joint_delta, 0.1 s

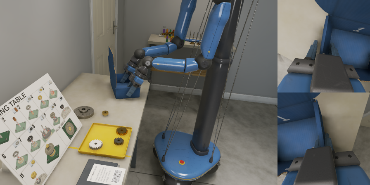R joints -19 2 84 -8 -57 17, 540 -86 21, 51 5 -86, 9 -100 0, 13. L joints -15 -1 91 -12 -62 24, 527 135 37, 51 5 -86, 10 -100 0, 42. Torso joints 815. Base. Camera 700 1349 666, -17 -87 -45, -98 16 6

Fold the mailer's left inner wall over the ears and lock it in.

R500499500497504502488 L502494487494521503460 B500500500
